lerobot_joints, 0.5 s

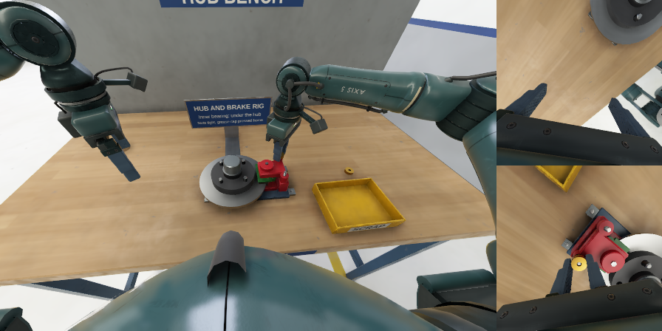R joints 97 35 -92 99 -85 91 -167, 463 -132 87, 1 0 -100, -78 63 -1, 25. L joints 109 56 -90 115 107 -100 0, 391 229 168, 0 0 -100, -87 -50 0, 110. Torso joints 343. Base. Head -5 46. Camera 110 -7 412, 69 -6 -72, -9 -100 0
{"right_j1.pos": 96.6, "right_j2.pos": 35.4, "right_j3.pos": -92.0, "right_j4.pos": 99.5, "right_j5.pos": -84.7, "right_j6.pos": 90.9, "right_j7.pos": -167.0, "right_grip.pos": 22, "left_j1.pos": 108.8, "left_j2.pos": 56.1, "left_j3.pos": -89.8, "left_j4.pos": 114.9, "left_j5.pos": 106.5, "left_j6.pos": -100.1, "left_j7.pos": 0.3, "left_grip.pos": 100, "t1.pos": 343.3, "forward.pos": 0.0, "left.pos": 0.0, "turn_left.pos": 0.0, "pan.pos": -5.1, "tilt.pos": 46.0}

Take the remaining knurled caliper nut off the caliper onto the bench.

{"right_j1.pos": 97.5, "right_j2.pos": 35.5, "right_j3.pos": -92.7, "right_j4.pos": 99.8, "right_j5.pos": -84.1, "right_j6.pos": 90.4, "right_j7.pos": -116.8, "right_grip.pos": 39, "left_j1.pos": 108.8, "left_j2.pos": 56.1, "left_j3.pos": -89.8, "left_j4.pos": 114.9, "left_j5.pos": 106.5, "left_j6.pos": -100.0, "left_j7.pos": 0.3, "left_grip.pos": 100, "t1.pos": 343.6, "forward.pos": 0.0, "left.pos": 0.0, "turn_left.pos": 0.0, "pan.pos": -5.1, "tilt.pos": 46.0}
